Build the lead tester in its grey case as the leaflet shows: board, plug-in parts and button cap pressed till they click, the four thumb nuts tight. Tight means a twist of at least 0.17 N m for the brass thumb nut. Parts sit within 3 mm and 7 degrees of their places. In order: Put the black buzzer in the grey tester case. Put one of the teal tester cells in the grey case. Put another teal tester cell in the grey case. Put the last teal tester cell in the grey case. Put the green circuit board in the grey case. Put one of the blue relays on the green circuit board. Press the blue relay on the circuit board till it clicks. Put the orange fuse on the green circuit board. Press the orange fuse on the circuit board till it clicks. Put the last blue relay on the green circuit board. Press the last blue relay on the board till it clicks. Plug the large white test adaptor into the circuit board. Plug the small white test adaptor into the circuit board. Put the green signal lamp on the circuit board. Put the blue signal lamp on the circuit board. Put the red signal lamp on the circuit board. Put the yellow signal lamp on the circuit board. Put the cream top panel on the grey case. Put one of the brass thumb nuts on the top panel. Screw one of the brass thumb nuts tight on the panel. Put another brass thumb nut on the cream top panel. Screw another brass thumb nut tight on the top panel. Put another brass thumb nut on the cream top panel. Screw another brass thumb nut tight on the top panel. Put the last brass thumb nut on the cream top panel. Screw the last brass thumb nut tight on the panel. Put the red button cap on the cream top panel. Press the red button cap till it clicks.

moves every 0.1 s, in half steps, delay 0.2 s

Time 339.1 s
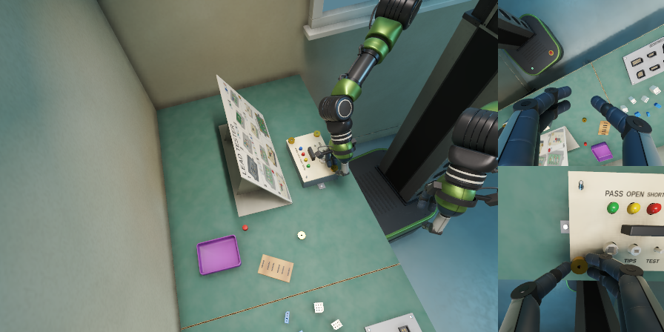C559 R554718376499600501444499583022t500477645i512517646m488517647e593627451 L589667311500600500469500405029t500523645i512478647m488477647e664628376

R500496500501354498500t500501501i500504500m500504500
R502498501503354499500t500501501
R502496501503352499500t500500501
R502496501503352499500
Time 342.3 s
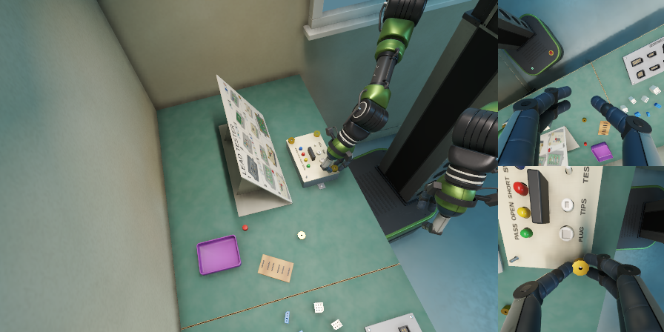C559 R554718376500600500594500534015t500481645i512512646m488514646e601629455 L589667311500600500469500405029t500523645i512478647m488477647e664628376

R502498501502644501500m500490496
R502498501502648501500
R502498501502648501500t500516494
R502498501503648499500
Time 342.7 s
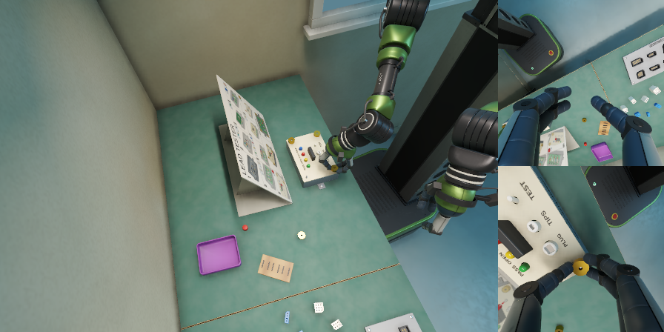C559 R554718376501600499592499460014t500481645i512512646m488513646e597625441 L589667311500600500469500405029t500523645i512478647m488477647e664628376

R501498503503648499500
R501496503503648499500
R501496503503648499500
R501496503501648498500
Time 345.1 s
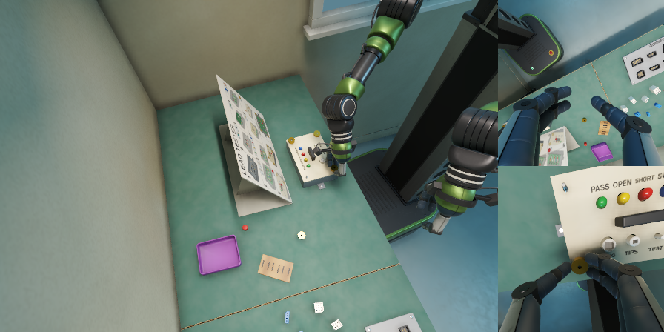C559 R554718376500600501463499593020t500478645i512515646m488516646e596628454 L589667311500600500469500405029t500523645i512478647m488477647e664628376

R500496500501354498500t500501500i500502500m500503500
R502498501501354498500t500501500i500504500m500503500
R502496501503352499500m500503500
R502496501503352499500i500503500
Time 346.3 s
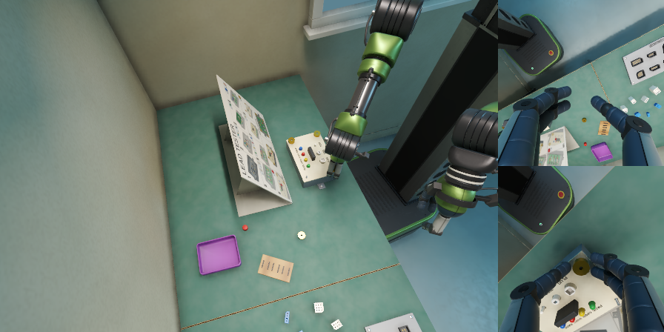C559 R554718376501600499485499401027t500477645i512522646m488521646e586617425 L589668311500600500469500405029t500523645i512478647m488477647e664628376

R499498502501354503500
R501498503500352504500
R501498503498352503500
R501498503498352503500
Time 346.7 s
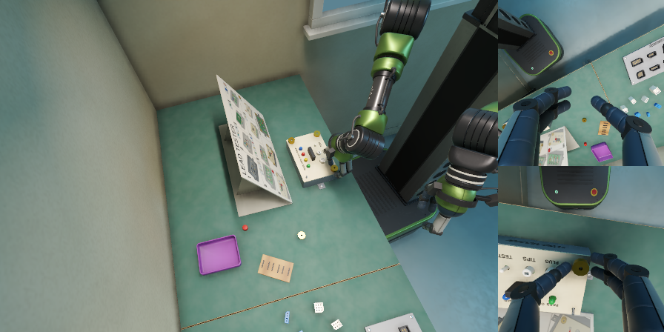C559 R554718376502600500565499424027t500477645i512522646m488521646e594623436 L589667311500600500469500405029t500523645i512478647m488477647e664628376

R501498503497352501500
R501498503496364502500t500508500i500495500m500493500
R500498500496386502500t500510500m500491500
R498498499495420504500t500499500i500495500m500496500
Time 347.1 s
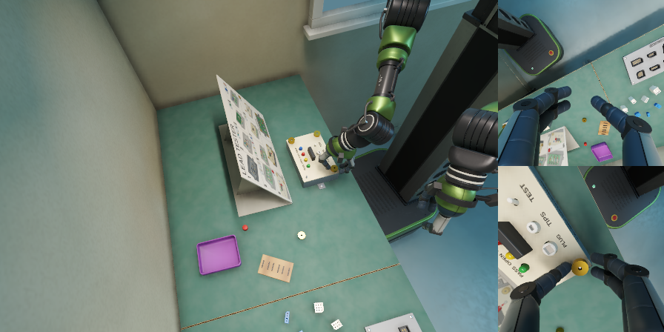C559 R554718376502600501600498502027t500477645i512522646m488521646e600628451 L589667311500600500469500405029t500523645i512478647m488477647e664628376

R502498497496456502500i500495500m500496500
Ri500495500m500501500
R503498499t500504499i500499500m500499500
Rt500510497i500497498m500496498
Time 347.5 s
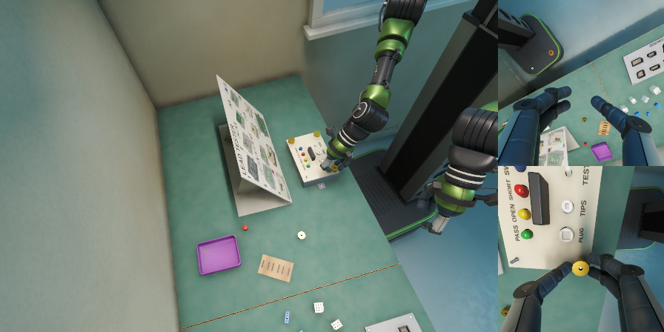C559 R554718376500600501589500545021t500478646i512515647m488515646e602629457 L589667311500600500469500405029t500523645i512478647m488477647e664628376

R501500503498500499500t500514496i500493497m500491497
R501500503t500510497i500494498m500494498
Rt500510497i500493498m500493498
Rt500511496i500493497
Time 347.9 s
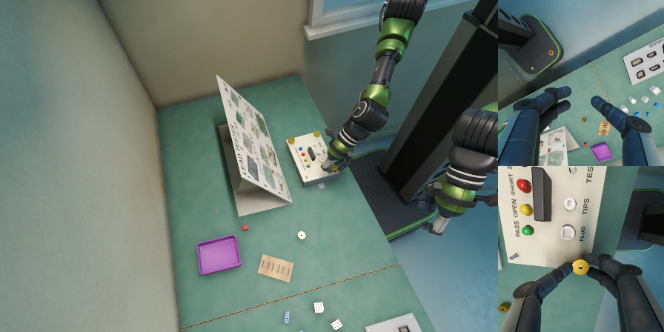C559 R554718376500600500589500546016t500481645i512514646m488514646e602629457 L589668311500600500469500405029t500523645i512478647m488477647e664628376

R503498502500514500500m500492497
R503498502500540500500t500512496i500492497m500491497
R503500502500574500500t500514494i500491496m500490496
R503500502500608500500t500516494i500490496m500489496
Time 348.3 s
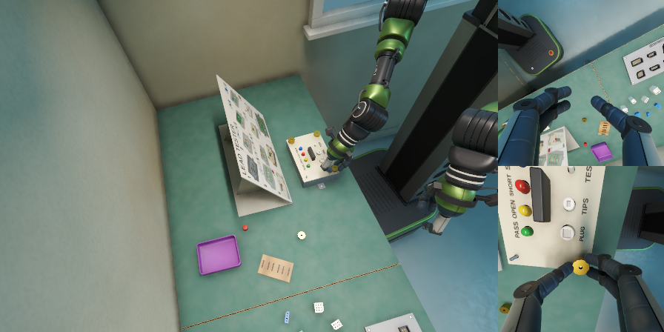C559 R554718376500600500592500539015t500481645i512513646m488514646e602629456 L589667311500600500469500405029t500523645i512478647m488477647e664628376

R503498502500632500500
R502498501502644501500
R502498501502648501500
R502498501503648499500
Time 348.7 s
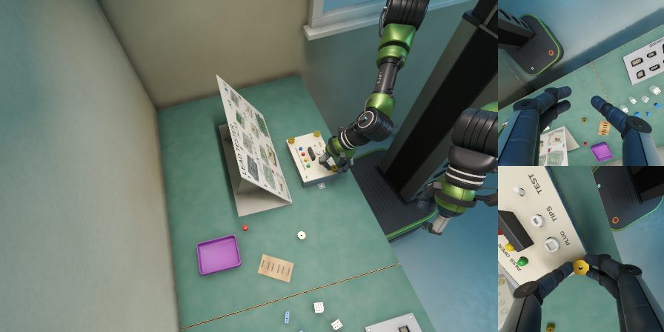C559 R554718376501600499595499470015t500481645i512513645m488513646e598627445 L589667311500600500469500405029t500523645i512478647m488477647e664628376

R502498504503648499500
R502498504503648499500
R502498504503648499500
R502498504501648498500
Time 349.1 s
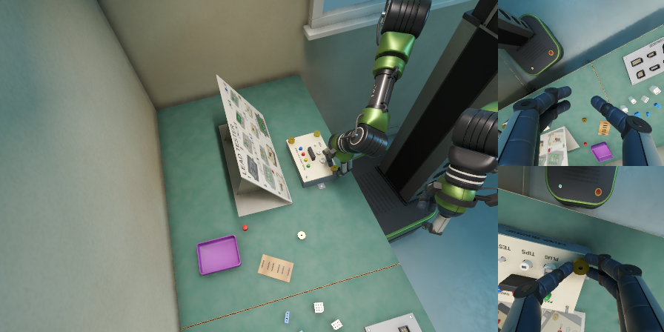C559 R554718376500600499538499408015t500481645i512513645m488514646e591620430 L589667311500600500469500405029t500523645i512478647m488477647e664628376

R502498504501646498500
R501498503501646498500t500514495i500492497m500490496
R501498503501646498500t500515494i500490496m500488495
R501498503499646497500t500512495i500492497m500490496
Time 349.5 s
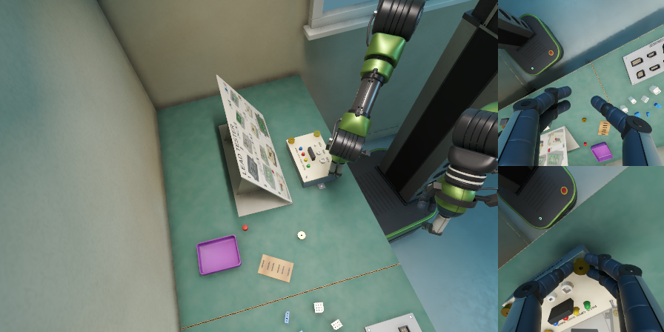C559 R554718376499600500454499411015t500482645i512514646m488514646e582615424 L589668311500600500469500405029t500523645i512478647m488477647e664628376

R502498504498646499500t500514494i500490496m500489495
R502498504498646499500t500515494m500488495
R502498504498646499500
R501498503498646499500t500514495i500489496
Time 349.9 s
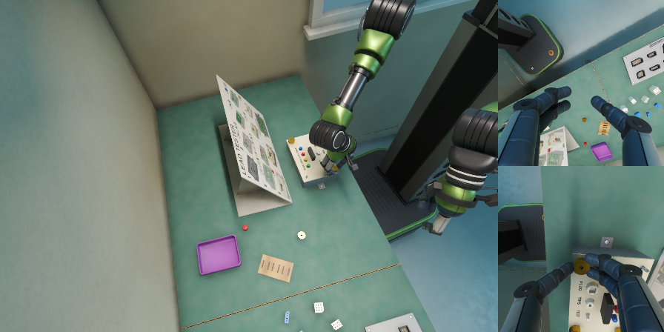C559 R554718376499600500402499478015t500482644i512514646m488514646e582619433 L589668311500600500469500405029t500523645i512478647m488477647e664628376

R501498503498648499500
R502498504498648499500
R502498504497648501500
R502500504499646502500
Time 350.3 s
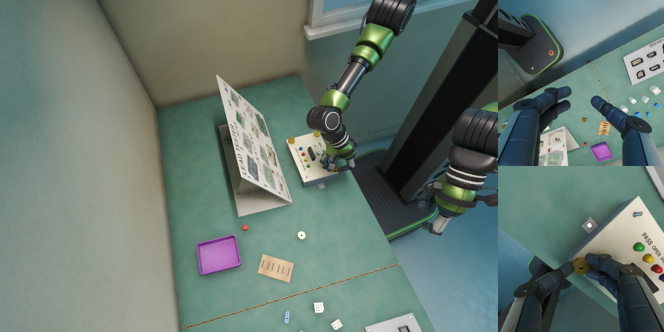C559 R554718376500600501421499561015t500482644i512514646m488514646e590626447 L589667311500600500469500405029t500523645i512478647m488477647e664628376

R502498504499634502500
R502498504496612502500
Rt500508497i500495498m500494498
R502498504498506503500t500501500i500501500m500501500
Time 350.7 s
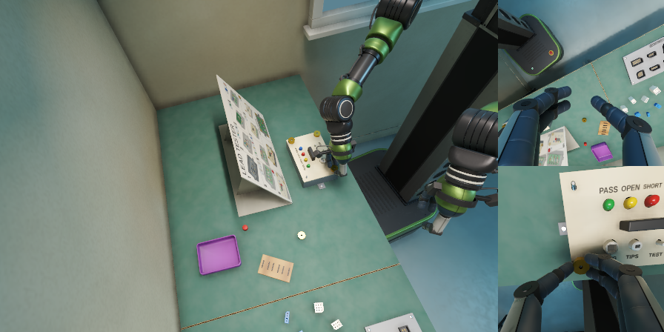C559 R554718376501600501489499599015t500482645i512514646m488513646e599629457 L589667311500600500469500405029t500523645i512478647m488477647e664628376

R502498504501448503500t500499500i500502500m500502500
R501500503501402503500t500498500i500503500m500503500
R501500503499376502500t500498500i500503500m500503500
R500498500498364499500t500499499i500502500
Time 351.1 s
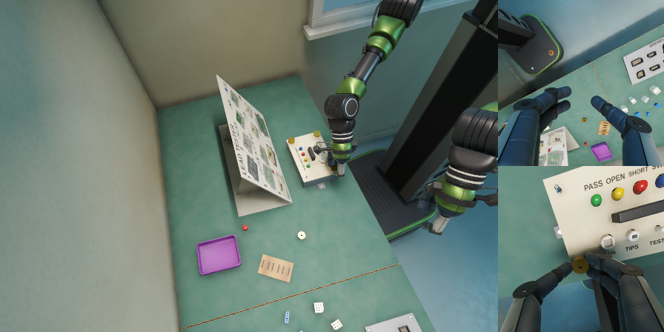C559 R554718376500600501475499597020t500478645i512516646m488515646e598629456 L589667311500600500469500405029t500523645i512478647m488477647e664628376

R500498500500362500500
R500498500501360498500
R500498500501360498500t500501500i500503500m500503500
R500496500501360498500t500500501m500504501
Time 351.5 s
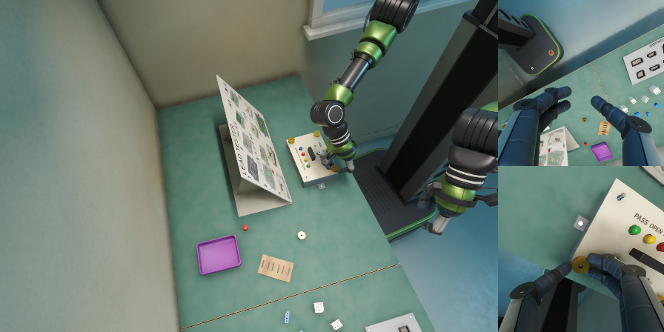C559 R554719376499600500413499549023t500478644i512518646m488517646e589625446 L589667311500600500469500405029t500523645i512478647m488477647e664628376

R500496500503360499500
R502496501502362501500
R502496501502360501500m500502500
R502498501502360501500i500501500
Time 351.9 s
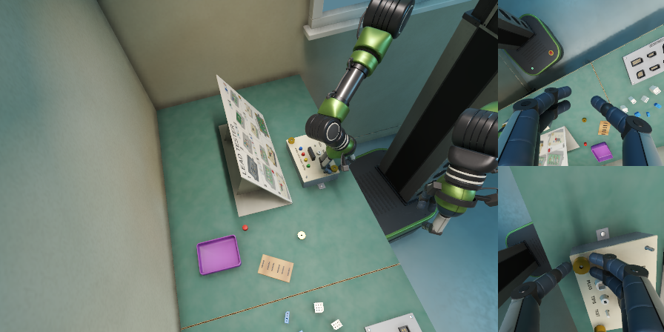C559 R554718376500600499405499470026t500477645i512521646m488520646e581619432 L589667311500600500469500405029t500523645i512478647m488477647e664628376

R502498501502360501500
R501498503503362502500
R501496503503362502500
R499496502501362503500
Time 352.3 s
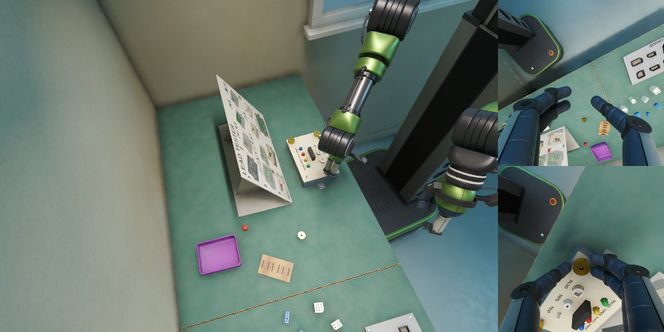C559 R555719376501600499458499409028t500476646i512521646m488521646e582615424 L589668311500600500469500405029t500523645i512478647m488477647e664628376

R493496500500360504500m500501501
R482496499499360506500t500505498i500499500m500499500
R474496494496358507500t500502499i500501500m500500501
R465494484494358506500
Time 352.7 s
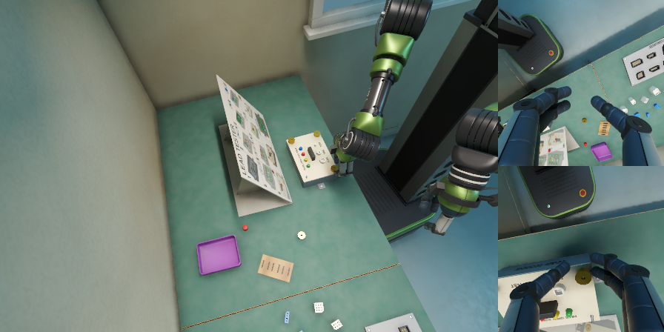C559 R559719378503600501536500407027t500477645i512521646m488522647e591620430 L590667311499600500469499405029t500523645i512478647m488477647e664628376

R462494473491356507500t500496502i500501501
R480502486499356502500
R498502496498358503500
R505498503496360502500m500500499
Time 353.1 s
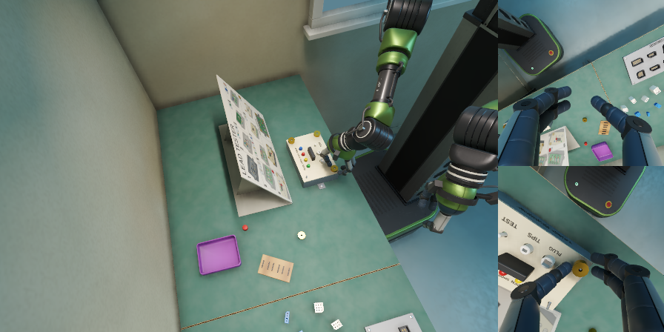C559 R554718376502600501593499463028t500478645i512522647m488522647e597626442 L588668311500600500469500405029t500523645i512478647m488477647e664628376

R507498504496372502500t500505500i500494499m500493499
R504498505496390502500i500494500m500494500
R498498499495422501500t500501500m500495500
Ri500495500m500495500
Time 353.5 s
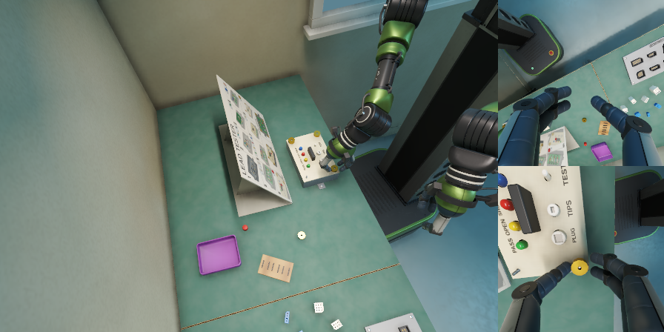C559 R554718377500600502592499538024t500477646i512519647m488518647e602629455 L589667311500600500469499405029t500523645i512478647m488477647e664628376

R501500498496484500500t500503499i500498500m500498500
Rt500509497i500496498m500496498
Rt500514495i500492497m500492497
Rm500491497
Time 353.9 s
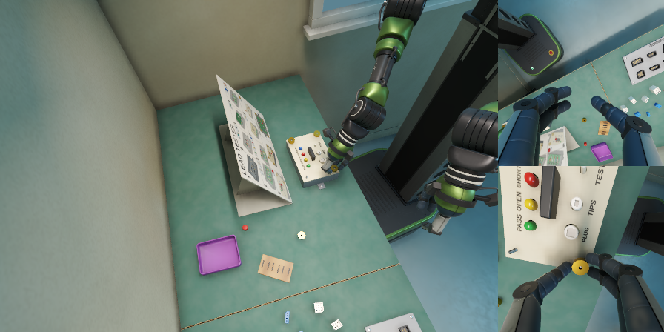C559 R554718376500600500584500555018t500480645i512515646m488515647e602629458 L588668311500600500469500405029t500523645i512478647m488477647e664628376

R502498501500500500500i500493497m500492497
R502498501500504500500t500515494i500491496m500490496
R503498502500524500500t500517493i500490496m500489495
R503498502500552500500
R503498502500588500500t500516494
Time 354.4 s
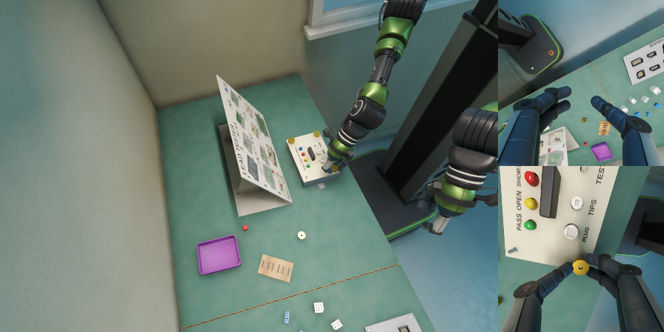C559 R554718376500600500584500554015t500481645i512513646m488514646e602629458 L589667311500600500469500405029t500523645i512478647m488477647e664628376

R503498502500616500500
R503498502500632500500
R502498501502638501500
R502498501502640501500
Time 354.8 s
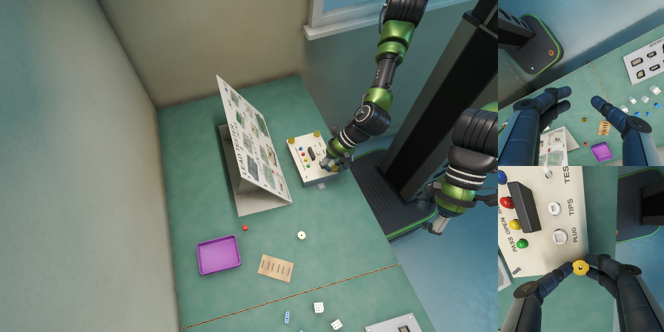C559 R554718376501600499600499505015t500481645i512513645m488513646e600628449 L589667311500600500469500405029t500523645i512478647m488477647e664628376

R502498501502640501500
R501498503502640501500
R501498503503640499500
R502498504501640498500
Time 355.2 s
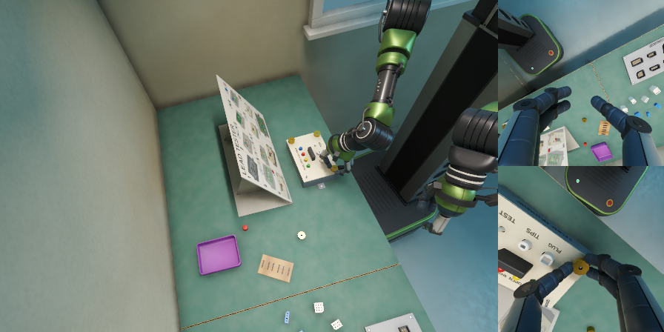C559 R554719376500600499572499430015t500481645i512513645m488513646e594623434 L589667311500600500469500405029t500523645i512478647m488477647e664628376

R502498504501638498500
R502498504501638498500
R502498504501638498500
R502498504501638498500
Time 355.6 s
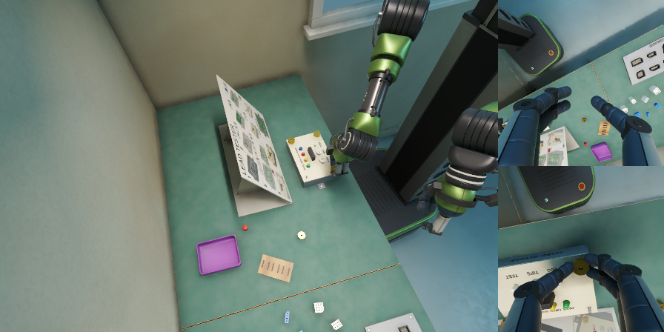C559 R554719376499600499497499400015t500482645i512513646m488514646e585616424 L589668311500600500469500405029t500523645i512478647m488477647e664628376

R501498503501638498500
R501498503499638497500
R501498503498638499500
R502498504498638499500
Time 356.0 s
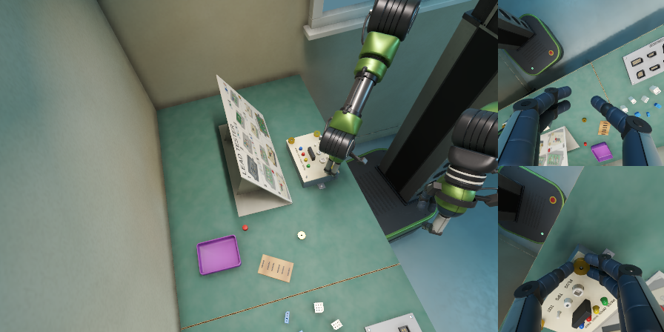C559 R554719376499600500425500434015t500482645i512514646m488514646e580616426 L589668311500600500469500405029t500523645i512478647m488477647e664628376

R502498504498638499500
R502498504498638499500
R502498504498638499500
R502498504498638499500
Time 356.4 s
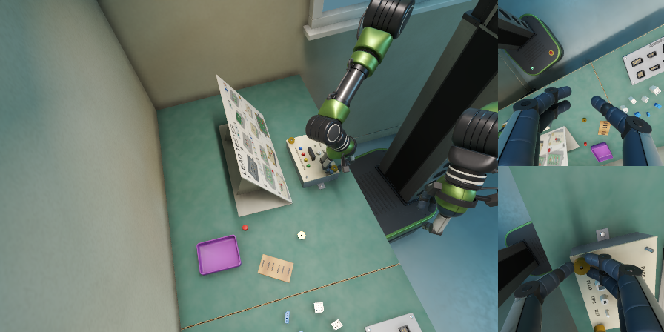C559 R554719376500600501400500510015t500482645i512514646m488514646e585623439 L589667311500600500469500405029t500523645i512478647m488477647e664628376

R502498504499638502500
R501498505499638502500
R502498504499634502500
R502498504497616501500
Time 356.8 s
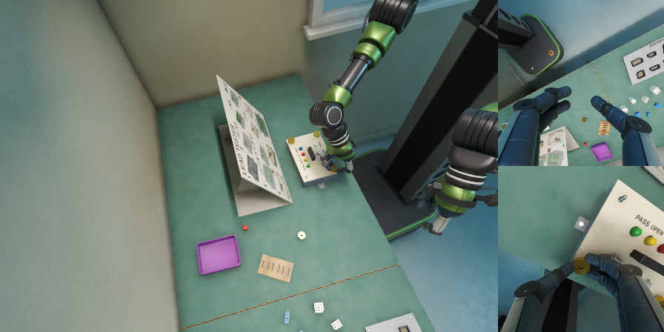C559 R554719376500600501440499580015t500482645i512514646m488514646e594628452 L589667311500600500469500405029t500523645i512478647m488477647e664628376

R502498504496588502500t500511496i500492497m500491497
R502498504498530503500t500504499i500497499m500497499
R502498504499472502500t500499500i500501500m500501500
R502498504501416503500t500498500i500502500m500502500
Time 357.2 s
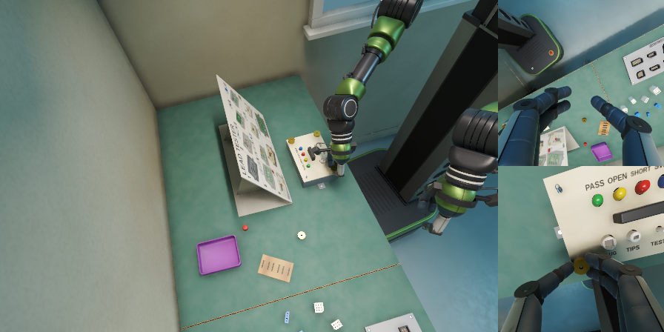C559 R554718376501600500500500600015t500482645i512514646m488514646e600629458 L589667311500600500469500405029t500523645i512478647m488477647e664628376

R502500504501380503500t500498500i500503500m500504500
R502500501499360502500t500498499i500503500
R500498500498354499500
R498498499501352498500
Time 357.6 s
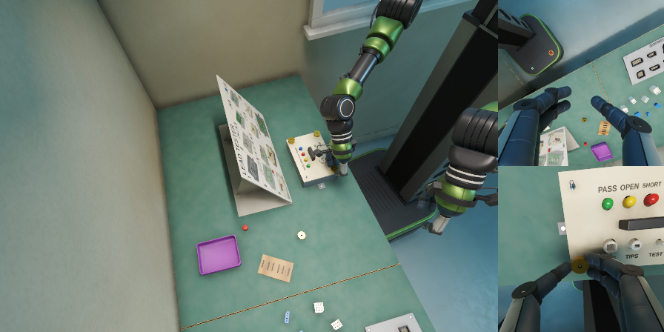C559 R554719376500600501454499589021t500478645i512517646m488517646e595628452 L589667311500600500469500405029t500523645i512478647m488477647e664628376

R498498499501352498500t500501500i500501500
R500498500503352499500t500502500m500501500
R502498501501352498500
R502496501503352499500
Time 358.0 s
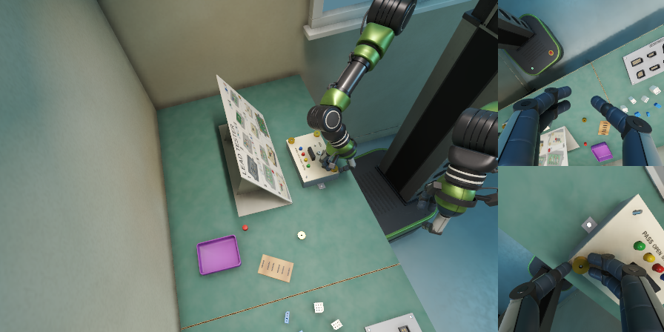C559 R554719376499600499403499522023t500478644i512518646m488518646e584622439 L589667311500600500469500405029t500523645i512478647m488477647e664628376

R502496501503352499500
R502496501502352501500i500502500m500502500
R501498503502352501500t500499501m500503501
R501498503502352501500i500503501
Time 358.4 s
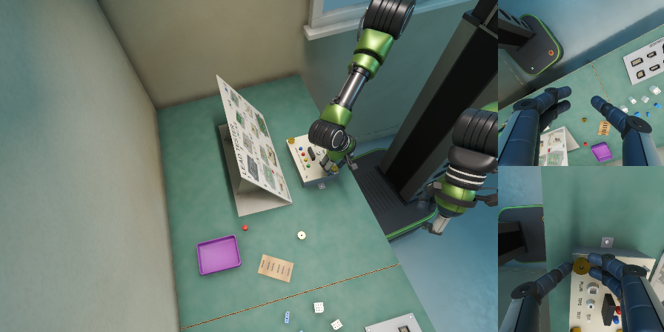C559 R554719376500600499420499440022t500479644i512518646m488518646e580616426 L589668311500600500469500405029t500523645i512478647m488477647e664628376

R501498503503352502500
R497498501501352503500m500502501
R488498500500352504500m500502501
R479496497497350505500t500504499
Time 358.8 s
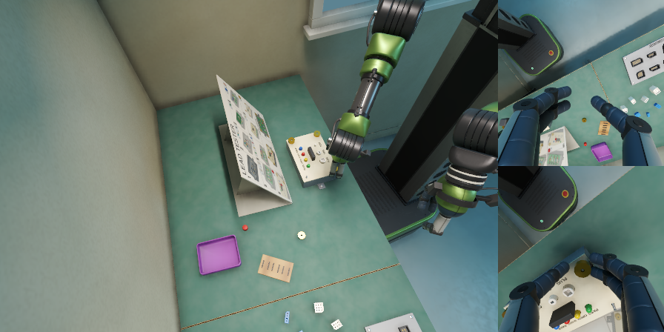C559 R557719376502600500494500400030t500474646i512521647m488521646e587617425 L589667311500600500469500405029t500523645i512478647m488477647e664628376

R468496491494350506500t500503499
R463496480491348507500
R462494470490346506500
R491504492498348503500t500498501
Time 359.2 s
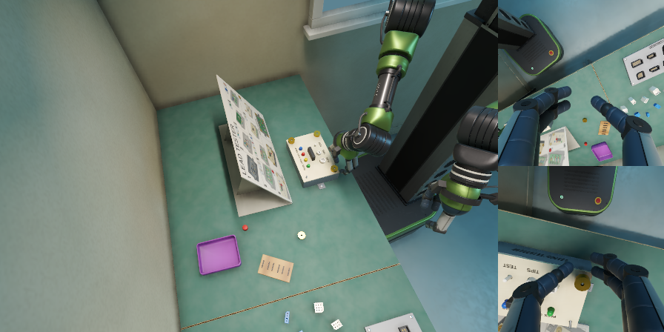C559 R557718378502600501571499430022t500482644i512521647m488522647e595624438 L590667312499600499469499405029t500523645i512478647m488477647e664628376

R502498497495352504500t500498501i500496500m500495500
R506498501495372504500i500495500
R506498506495398504500i500495500m500494500
R501498503496438502500i500495500m500494500
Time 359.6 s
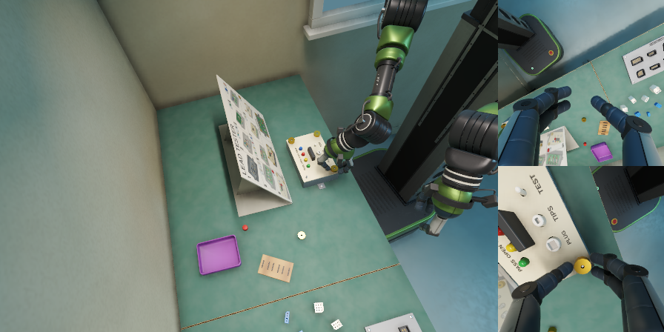C559 R554718376502600502599498511024t500479645i512520647m488520647e601628453 L588668311500600500469500405029t500523645i512478647m488477647e664628376

Ri500498500m500497500
R498500496497490501500t500508498i500496498m500496498
R498500499497498501500t500514495i500492496m500493496
Rt500514495i500491496m500490496
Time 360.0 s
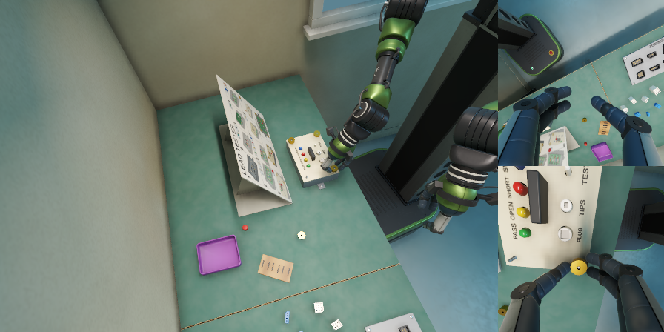C559 R554718376500600501589500545021t500477646i512515647m488514647e602629457 L589667311500600500469499405029t500523645i512478647m488477647e664628376

R503498502t500509497i500494498m500491497
Rt500509497i500493498m500490497
R503498502500504500500t500510497i500492498
R502498501500524500500t500513495i500491497m500489496
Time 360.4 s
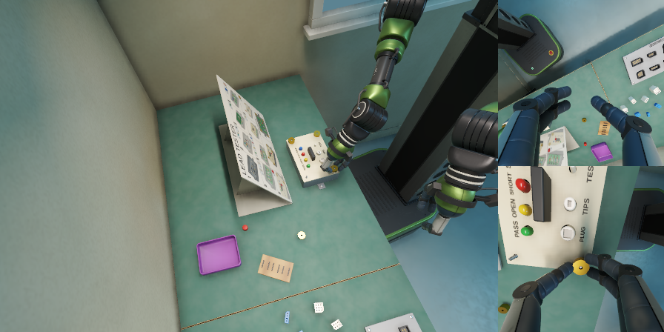C559 R554718376500600500589500546016t500480645i512513645m488514646e602629457 L589667311500600500469500405029t500523645i512478647m488477647e664628376

R502498501500552500500t500516494i500490496m500488495
R502498501500588500500t500512496i500493497m500491496
R502498501500614500500t500512496i500492497m500490496
R502498501500630500500
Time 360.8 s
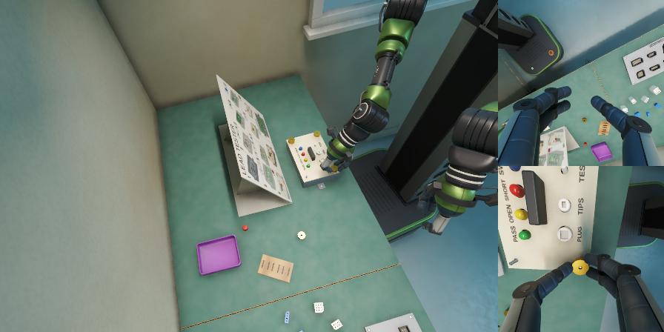C559 R554719376500600500596500529015t500480645i512512645m488513646e601629454 L589667311500600500469500405029t500523645i512478647m488477647e664628376

R502498501502636501500t500515495i500491497m500489496
R501498503502638501500t500516494i500490496m500488495
R501498503503638499500t500517493i500489495m500487494
R501498503501636498500
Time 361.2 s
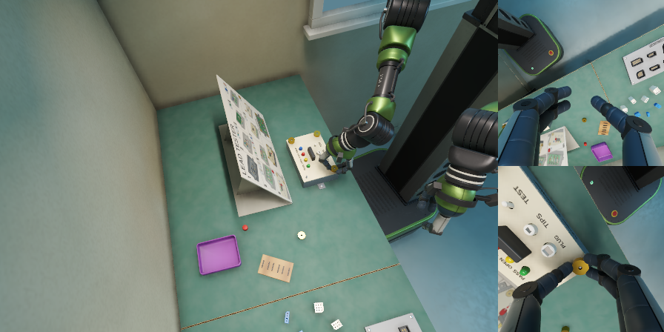C559 R554719376500600499589500455015t500480645i512512646m488513646e596625440 L589667311500600500469500405029t500523645i512478647m488477647e664628376

R501498503501636498500t500511496i500493497m500491496
R501498503500636500500m500491497
R501498503501638498500
R501498503501638498500
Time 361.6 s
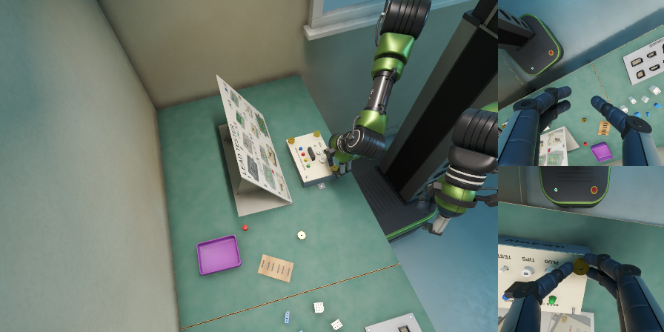C559 R554719376500600499528499404015t500481644i512512645m488514646e588618427 L589668311500600500469500405029t500523645i512478647m488477647e664628376

R501498503501638498500
R501498503501636498500
R501498505501636498500i500492497m500489496
R501498505500636500500
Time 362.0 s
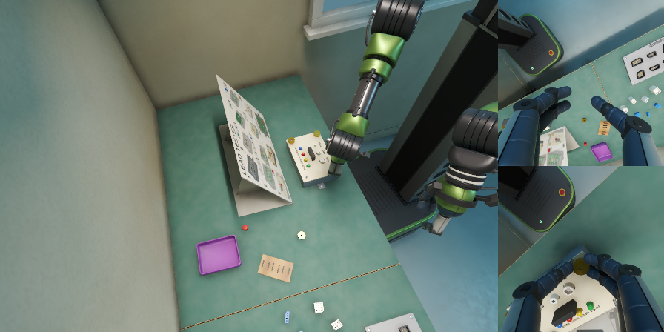C559 R554719376499600500449499414015t500481644i512513645m488514646e581615424 L589668311500600500469500405029t500523645i512478647m488477647e664628376

R501498505500638500500
R501498505498638499500t500513495i500490496m500487495
R502498504498638499500t500515494i500488495m500486494
R502498504498638499500t500516494m500485494
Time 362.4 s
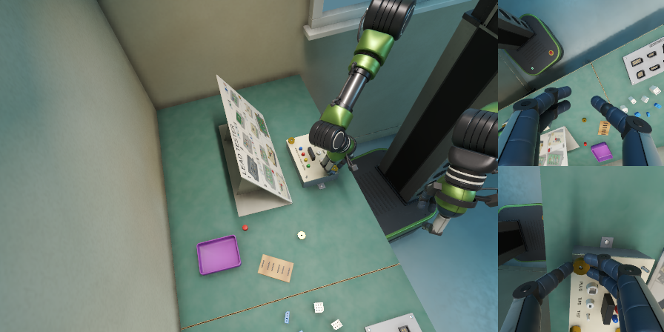C559 R554719376499600501402499478015t500481644i512513646m488514646e582620434 L589668311500600500469500405029t500523645i512478647m488477647e664628376

R502498504498634499500i500487495m500486494
R502498504497616501500
R504498505497592501500
R504498505499558502500
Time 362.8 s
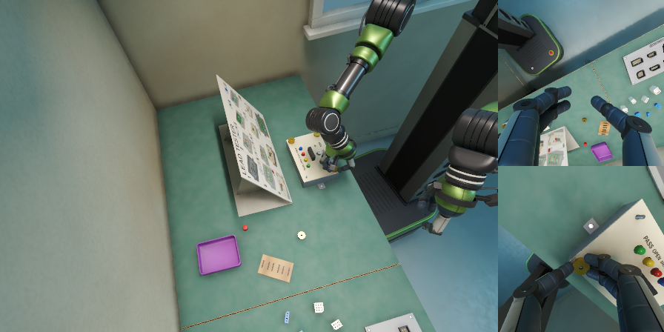C559 R554719376501600501417500555014t500482644i512512645m488514646e589626447 L589667311500600500469500405029t500523645i512478647m488477647e664628376

hold
R504498505499510502500
hold
hold
